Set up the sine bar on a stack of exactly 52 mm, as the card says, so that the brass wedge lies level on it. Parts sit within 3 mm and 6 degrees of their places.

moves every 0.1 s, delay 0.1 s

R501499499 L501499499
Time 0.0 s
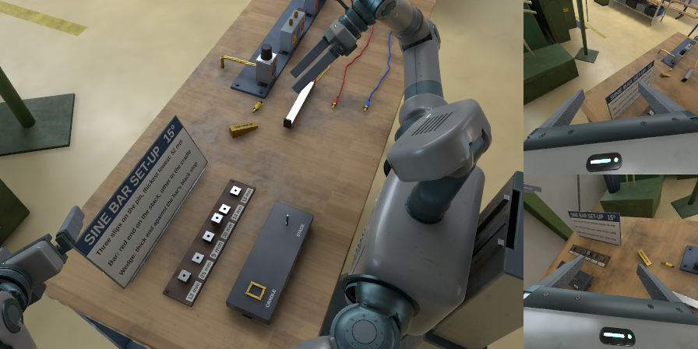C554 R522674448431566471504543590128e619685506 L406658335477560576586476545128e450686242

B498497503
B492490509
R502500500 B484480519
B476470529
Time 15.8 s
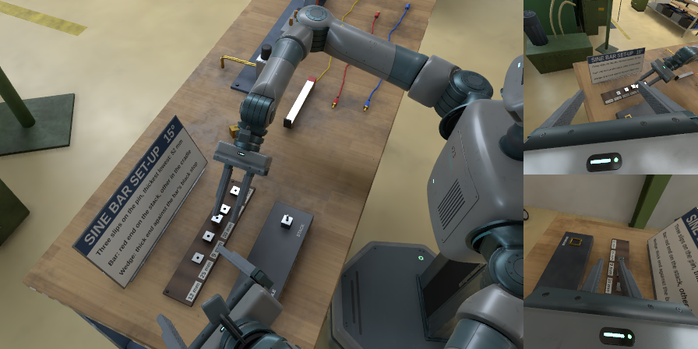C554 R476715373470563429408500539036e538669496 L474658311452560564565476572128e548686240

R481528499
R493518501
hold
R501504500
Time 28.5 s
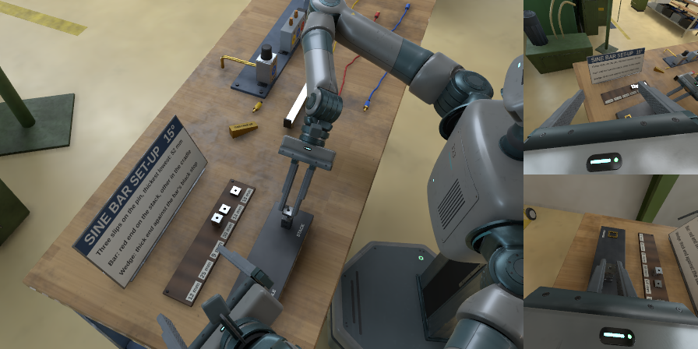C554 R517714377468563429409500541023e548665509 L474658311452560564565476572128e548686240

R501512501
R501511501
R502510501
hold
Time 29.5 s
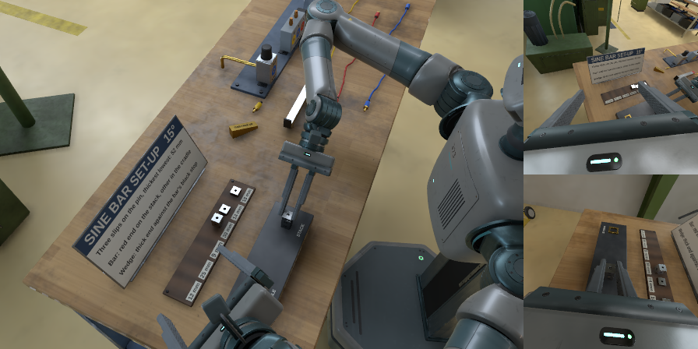C554 R517719377468563429409500541023e547671509 L474658311452560564565476572128e548686240

hold
hold
hold
R502496501
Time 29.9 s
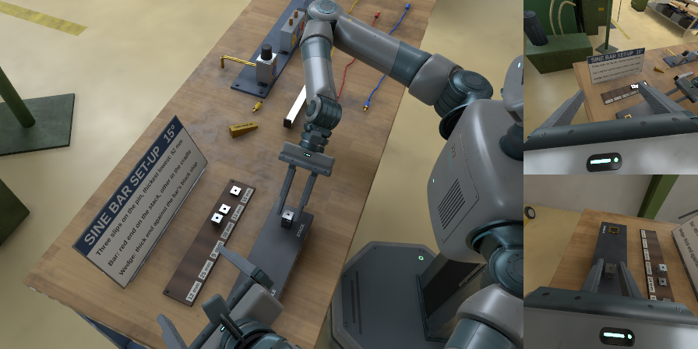C554 R517719377468563429409500541036e547671509 L474658311452560564565476572128e548686240

R502490502
R503481509
R505472520e519475517
R507470536500500500509
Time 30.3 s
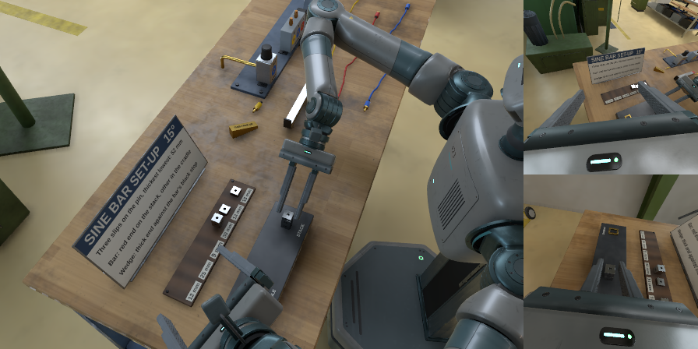C554 R517716378468563429409500541036e547669509 L474658311452560564565476572128e548686240

R509476553
R510484565
R511490572e570501555
R511494574e574507552
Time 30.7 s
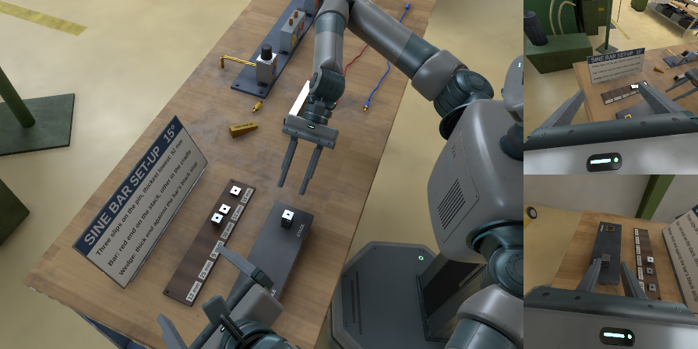C554 R520709393468563429409499541045e560663521 L474658311452560564565476572128e548686240

R511496575e577512548
R511498574e576517541
R511499575e576519535
R511501575e573521528
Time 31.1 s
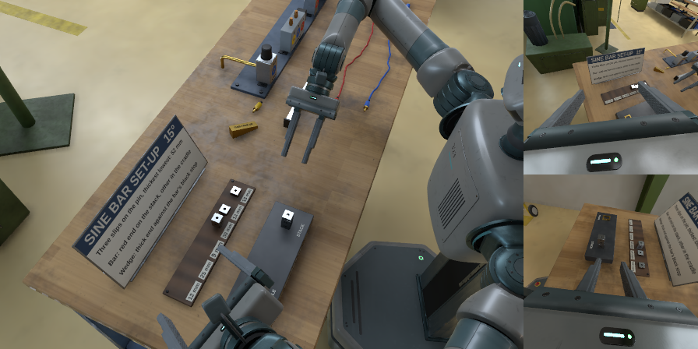C554 R523708416468563429409500541045e584666536 L474658311452560564565476572128e548686240

R511503575e570520522
R511504574e567517517
R511506574
R511508574
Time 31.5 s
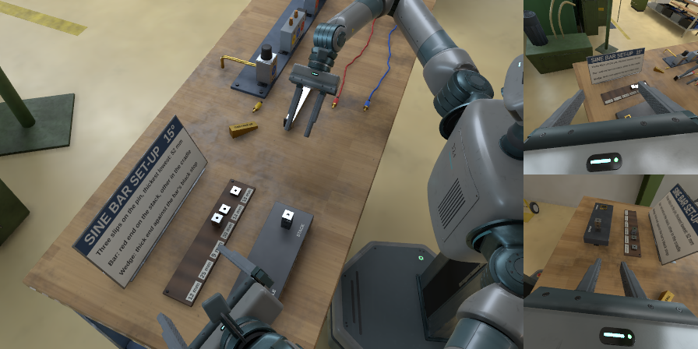C554 R526709439468563429409500541045e607672545 L474658312452560564565476572128e548686240

R511509574
R511511574
R511512574
R511514573
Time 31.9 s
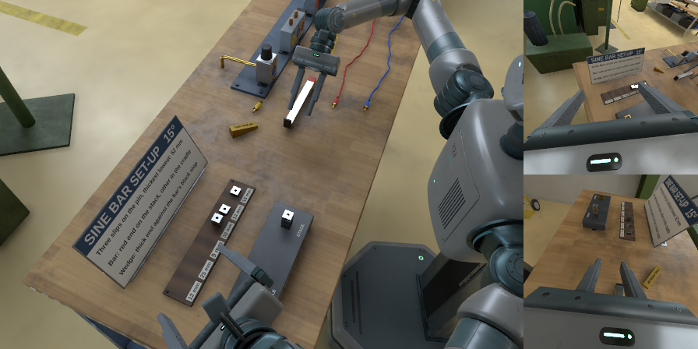C554 R529712462468563429409500541045e625677547 L474658312452560564565476572128e548686240

R511516573
R510520567
R509527559
R507530544
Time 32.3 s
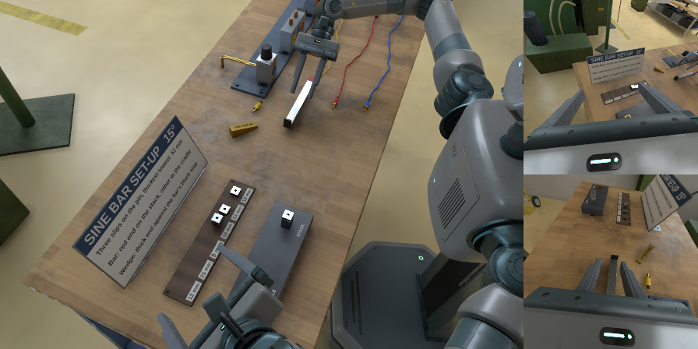C554 R532717484468562429409500541045e637679547 L474658312452560564565476572128e548686240

R504528527
R503521513
hold
hold
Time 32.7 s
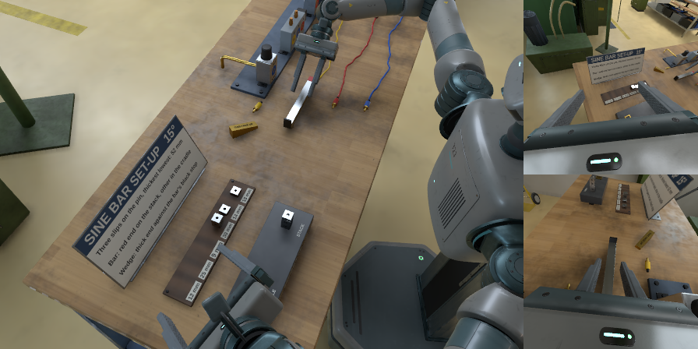C554 R533726493468563429409500541045e640679546 L474658312452560564565476572128e548686240

R501501500
R501500500500500499500
hold
hold
hold
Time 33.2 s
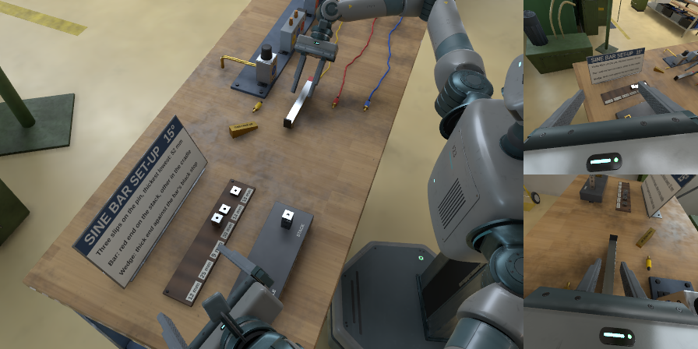C554 R533727493468563429409500541045e640680547 L474658312452560564565476572128e548686240

R499505498
R499511496
R498521495
R498527494500500501500
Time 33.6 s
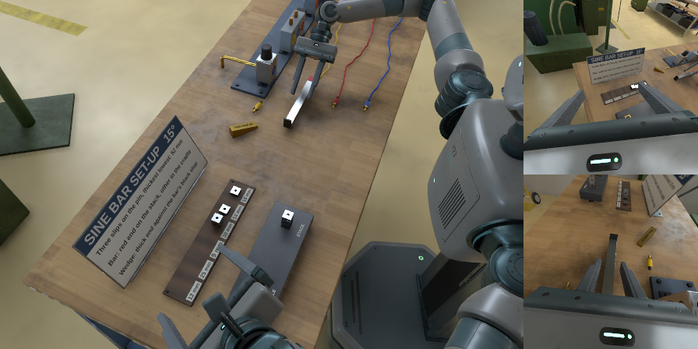C554 R533729493469563429409501541045e639680547 L474658312452560564565476572128e548686240

R499528495
R500523497
R501514498
R501507499
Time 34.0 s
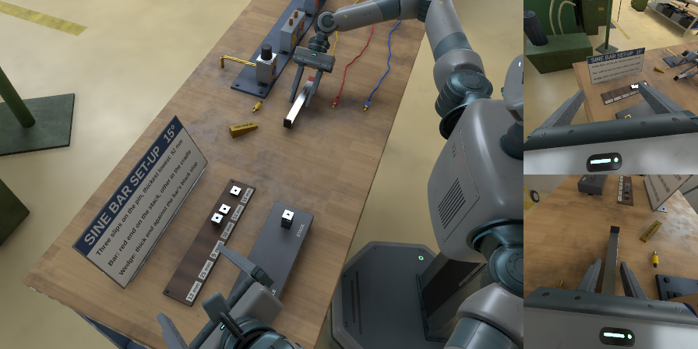C554 R532737492468563429409500541045e637680547 L474658312452560564565476572128e548686240

hold
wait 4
R500498499
R500498498
hold
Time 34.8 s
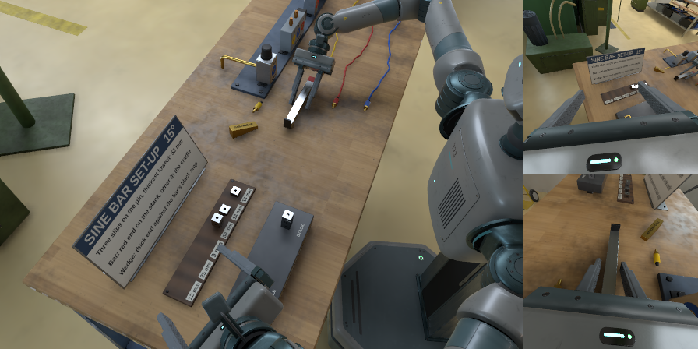C554 R532738491468563429409500541045e637680547 L474658312452560564565476572128e548686240

hold
hold
hold
R501499499501500500460
R501499499501500500460
